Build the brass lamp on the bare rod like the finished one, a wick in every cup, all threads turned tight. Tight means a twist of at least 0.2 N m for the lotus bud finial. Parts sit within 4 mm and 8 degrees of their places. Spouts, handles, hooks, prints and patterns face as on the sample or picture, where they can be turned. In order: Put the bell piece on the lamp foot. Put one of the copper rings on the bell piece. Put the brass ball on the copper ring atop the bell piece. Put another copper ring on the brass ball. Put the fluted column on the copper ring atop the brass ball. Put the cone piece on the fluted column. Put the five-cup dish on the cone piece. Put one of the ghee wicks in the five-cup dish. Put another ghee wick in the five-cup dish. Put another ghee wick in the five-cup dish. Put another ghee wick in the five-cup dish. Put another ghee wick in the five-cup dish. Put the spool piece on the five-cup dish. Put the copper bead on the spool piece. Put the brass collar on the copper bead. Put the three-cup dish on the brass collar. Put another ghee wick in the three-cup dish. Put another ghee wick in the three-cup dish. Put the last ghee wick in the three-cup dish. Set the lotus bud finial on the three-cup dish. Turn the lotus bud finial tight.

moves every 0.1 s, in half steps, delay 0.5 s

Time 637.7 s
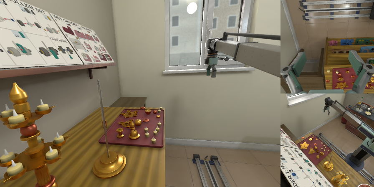C514 R624531484500600500481500402096e622479459

hold
R500494500
R500482500e500482500
R500464500e500464500
R500446500e500446500
R500434500e500434500
R500432500e500432500
R500434500e500434500
R500438500e500438500
R500450500e500448500
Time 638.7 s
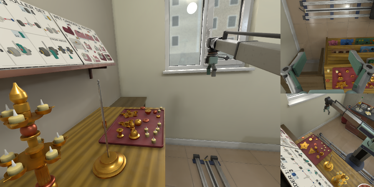C514 R624527484500600500481500402096e622475459

R500466500
hold
hold
hold
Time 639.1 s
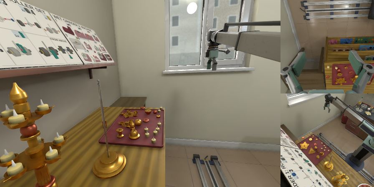C514 R624516484500600500481500402096e622464459

R500498498
R492500494500506500500
R480502486500512500500
R460506473500524500500
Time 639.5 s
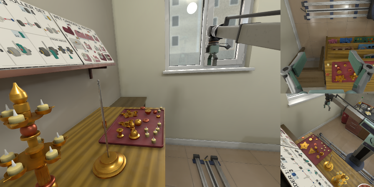C514 R624511484500600500481500402096e622460459

R443510460500534500500
R430514449500542500500
R422514443500548500500
R418516442500550500500
R417516440500550500500
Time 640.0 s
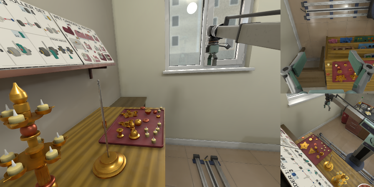C514 R622511483500600500478500403096e620460457

R418516442500550500500
R418514442500550500500
R418514442498550500500
R417516440498550500500
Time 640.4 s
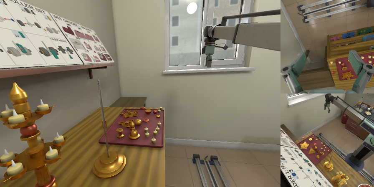C514 R611513474500600501456500410096e609462449

R417516440500552500500
R417516440500552500500
R418516442500552500500
R418516442500550502500
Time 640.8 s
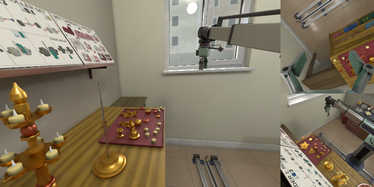C514 R598516465500600501432501426096e597465439

R418516442500550502500
R417514440500550500500
R418514442500550500500
R420516441500550500500
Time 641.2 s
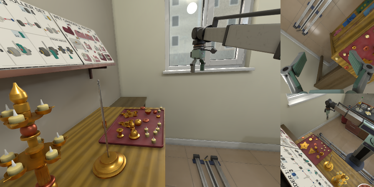C514 R584518455500600500414501449096e585467430

R420516441498550500500
R420516441499550502500
R423514445493546504500
R426514448485544508500
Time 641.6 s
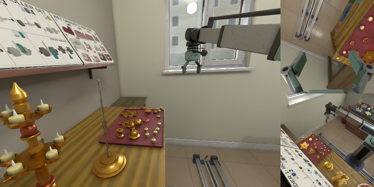C514 R571521446500600501403500475096e574470420

R435512452478538511500
R440510457471534515500
R445508458467530518500
R445508460464530521500
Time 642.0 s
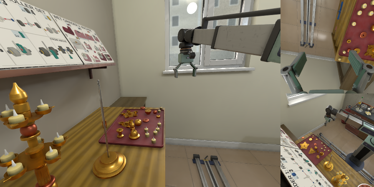C514 R558523436500600500400500503096e563472412

R445508460462530522500
R445508460462530522500
R447508459462528522500
R447506459464528521500
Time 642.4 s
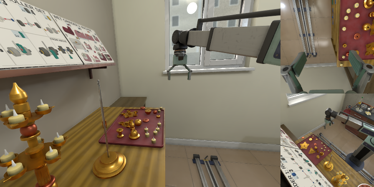C514 R547525428493599489403496524096e559474412

R447506461464528521500
R445508462464530521500
R445508462464530521500
R445508460464530523500
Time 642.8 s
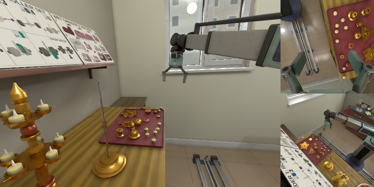C514 R538527422478593471409492542096e558479415

R445508462464530523500
R445508462464530521500
R445506462464526523500
R443506460465524525500
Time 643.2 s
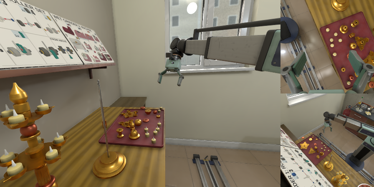C514 R529528415462582458418492557096e558485415

R441506459466518529500
R438508457467512533500
R435508454468506537500
R435508452466502539500
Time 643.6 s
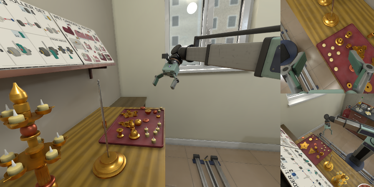C514 R521529409445568451430495571096e559494413

R435506452467500541500
R435506452467500541500
R435508454469500541500
R438508455472500538500
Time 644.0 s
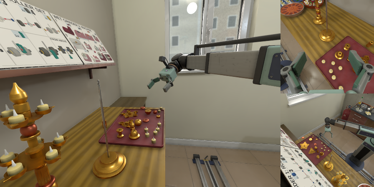C514 R511530402431548446438499578096e557505409

R458506469480500528500
R477502483
R492500494495500505500
hold
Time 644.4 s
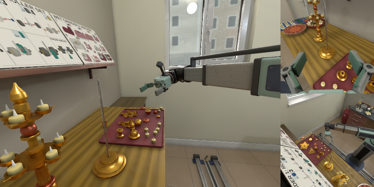C514 R500531394423520439438500578096e552520405

R500500500
hold
R490502492496500507500
R470504478484500518500
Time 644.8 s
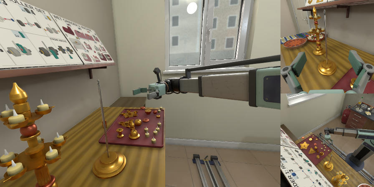C514 R493532389422502438438500578096e548528402

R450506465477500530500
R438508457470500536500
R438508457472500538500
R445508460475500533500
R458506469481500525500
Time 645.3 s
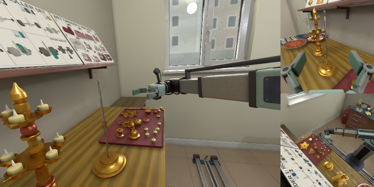C514 R493532389422500438438500578096e546530401

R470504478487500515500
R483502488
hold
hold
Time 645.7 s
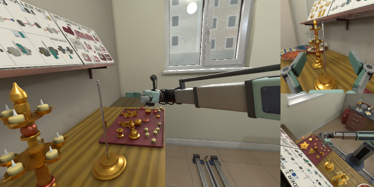C514 R483534382424475440438500578096e536543394

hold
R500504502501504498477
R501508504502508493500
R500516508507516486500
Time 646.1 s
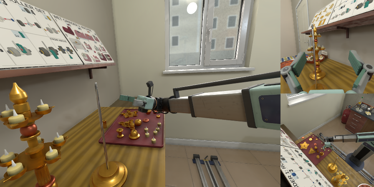C514 R478534379427465442438500578096e532548391

R501522512511522479500
R500526516516528473500
R500528518518530471500
R501530520517532469500
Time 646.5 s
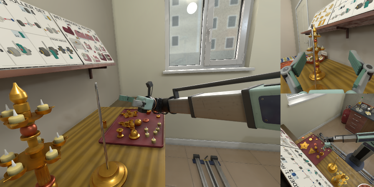C514 R478535379425466443439500579091e533547390

R501532520515532470500
R501534522513532468500
R501534520512532466500
R503532522512534464500
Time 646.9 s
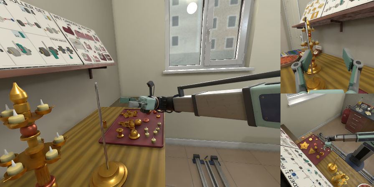C514 R478538381415480452451501587073e538544387

R503532522510534465500
R503532522508534465500
R503532522506534466500
R503532520504532464500
